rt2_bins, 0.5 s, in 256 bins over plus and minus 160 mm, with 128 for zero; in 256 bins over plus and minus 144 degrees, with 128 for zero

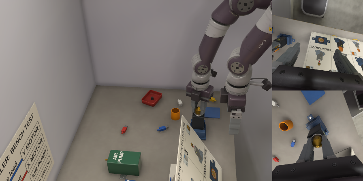R 441 -130 130, 0 0 -100, -92 39 0, 26. L 336 99 298, 0 0 -100, 0 100 0, 94. Base. Camera 459 957 1088, 16 -77 -62, -99 -15 -7

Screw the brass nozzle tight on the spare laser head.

0 128 128 128 128 128 75 255 128 128 128 128 128 128 0 128 128 128
